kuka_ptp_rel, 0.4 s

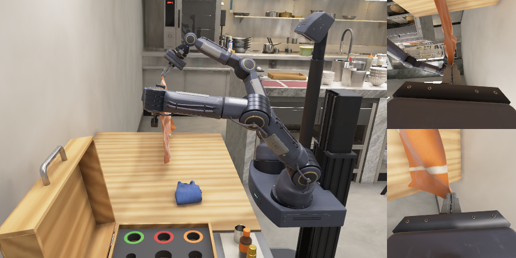R joints 36 22 49 47 -36 79 -97, 580 -418 1197, 60 0 -80, 80 0 60, 2. L joints 2 42 15 48 50 85 84, 586 31 1195, -5 -98 -17, 98 -8 19, 2. Torso joints 425. Base. Camera 556 1242 1485, -8 -94 -33, -100 7 3

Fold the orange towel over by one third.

R: PTP_REL {A1 11.13, A2 -4.87, A3 2.93, A4 14.36, A5 4.84, A6 -4.38, A7 -0.01}
R: GRIP(0.2)
L: PTP_REL {A1 6.42, A2 -5.64, A3 2.14, A4 22.39, A5 5.68, A6 -6.96, A7 -10.80}
L: GRIP(0.0)
